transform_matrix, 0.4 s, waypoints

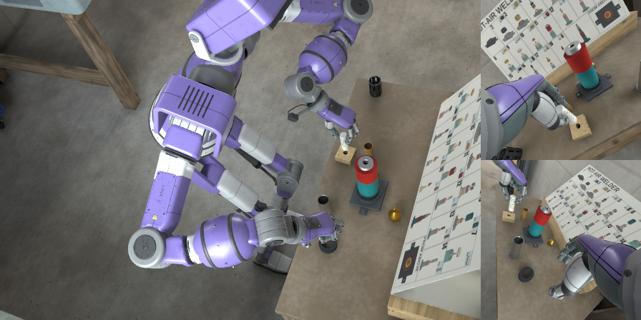R 382 -293 183, 1 0 -100, 71 71 0, 58, tips 15 10 124, 24 84 126, 6 83 125, -10 40 66. L 338 51 115, 4 0 -100, -100 2 -4, 14, tips 15 -30 124, 24 -59 126, 6 -60 125, -10 -43 56. Base. Camera 709 -817 1527, -38 42 -82, 91 35 -23
right matrix: -0.706 0.708 0.007 0.382 0.708 0.706 -0.001 -0.293 -0.006 0.004 -1.000 0.183; gripper: 0.058; thumb: 0.015 0.010 0.124; index: 0.024 0.084 0.126; middle: 0.006 0.083 0.125; ring: -0.010 0.040 0.066
left matrix: -0.019 -0.999 0.035 0.338 -1.000 0.019 -0.005 0.051 0.004 -0.036 -0.999 0.115; gripper: 0.014; thumb: 0.015 -0.030 0.124; index: 0.024 -0.059 0.126; middle: 0.006 -0.060 0.125; ring: -0.010 -0.043 0.056
base: 0.000 0.000 0.000

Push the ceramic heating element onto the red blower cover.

right ring: -0.010 0.040 0.065
left matrix: -0.173 -0.984 0.032 0.378 -0.985 0.173 -0.006 0.006 0.001 -0.032 -0.999 0.207; gripper: 0.000; thumb: 0.018 -0.046 0.119; index: 0.022 -0.049 0.122; middle: 0.006 -0.054 0.122; ring: -0.010 -0.042 0.056
